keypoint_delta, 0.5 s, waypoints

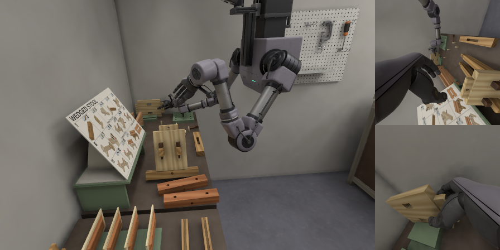R -272 527 1606, -91 41 -4, -5 -1 100, 47, tips 15 16 124, 23 78 126, 5 77 126, -14 77 122, -35 78 109. L -53 267 853, -70 71 12, -20 -3 -98, 50, tips 15 -14 124, 23 -79 125, 5 -79 125, -14 -79 121, -35 -80 109. Base. Camera 1416, -2 40 91, 100 5 0

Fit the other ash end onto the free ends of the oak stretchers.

R498502499499500509500500493t500504501i499495500m500495500r500495500l501495500 L500500500501500505499500496t500500500i500500500m500501500r500500500l500500500 B500500500
